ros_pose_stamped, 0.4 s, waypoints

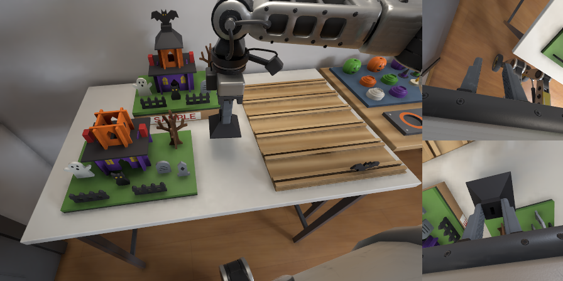R 437 -157 122, 1 0 -100, -97 24 -1, 28. L 329 402 167, 0 -1 -100, 17 -98 1, 34. Base. Head -17 50. Camera 114 -23 437, 61 -19 -77, -29 -96 0
right_pose: {position: {x: 0.4374, y: -0.1570, z: 0.1223}, orientation: {x: -0.615, y: 0.789, z: -0.002, w: 0.003}}
right_gripper: {position: 0.0276}
left_pose: {position: {x: 0.3293, y: 0.4016, z: 0.1671}, orientation: {x: 0.996, y: 0.088, z: -0.001, w: 0.003}}
left_gripper: {position: 0.0342}
base: {forward: 0.0000, left: 0.0000, turn_left: 0.000}
head: {pan: -0.296, tilt: 0.874}

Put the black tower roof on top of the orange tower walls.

right_pose: {position: {x: 0.4466, y: -0.0736, z: 0.2108}, orientation: {x: -0.629, y: 0.777, z: 0.000, w: 0.002}}
right_gripper: {position: 0.0003}
left_pose: {position: {x: 0.3293, y: 0.4017, z: 0.1670}, orientation: {x: 0.996, y: 0.087, z: -0.001, w: 0.003}}
